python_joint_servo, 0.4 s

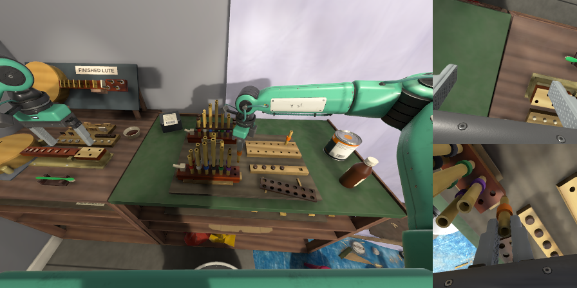R joints 104 31 -106 103 -80 79 7, 568 -104 1089, 1 -1 -100, 89 -47 1, 14. L joints 102 79 -85 110 98 -105 32, 481 467 1200, 0 0 -100, 0 100 0, 110. Torso joints 727. Base. Camera 138 1 1521, 72 0 -70, -1 -100 0
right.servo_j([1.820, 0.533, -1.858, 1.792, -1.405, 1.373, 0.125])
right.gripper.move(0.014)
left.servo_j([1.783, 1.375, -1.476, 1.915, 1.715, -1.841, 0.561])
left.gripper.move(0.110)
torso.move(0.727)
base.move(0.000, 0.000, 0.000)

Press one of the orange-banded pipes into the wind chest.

right.servo_j([1.792, 0.516, -1.870, 1.835, -1.439, 1.342, 0.189])
right.gripper.move(0.000)
base.move(0.000, 0.000, 0.001)
